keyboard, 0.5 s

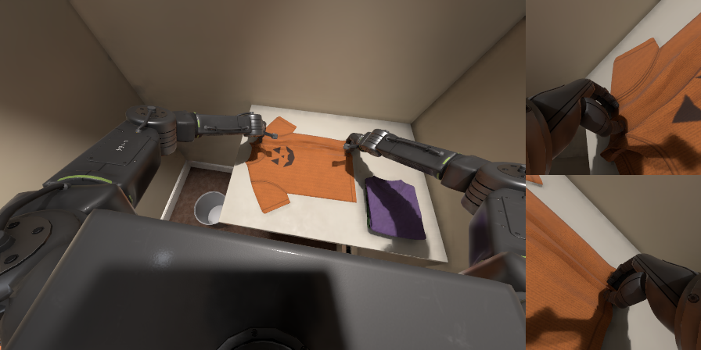R 367 627 443, 0 100 1, 16 -1 99, 9, tips 13 30 103, 18 52 105, 4 52 104, -11 49 102, -23 51 92. L -6 626 507, 0 100 0, -17 0 -99, 24, tips 13 -21 104, 18 -57 105, 3 -58 105, -10 -58 102, -24 -59 92. Base. Camera 640, 0 89 45, 100 0 0

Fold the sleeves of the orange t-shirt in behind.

R> w1 z12 thumb -1 -5 1 index 0 4 0 middle 0 4 0 ring 0 8 0 little 0 8 0 L> x24 thumb 1 -18 -4 index 0 11 -2 middle 0 8 -2 ring 0 7 0 little 1 7 0
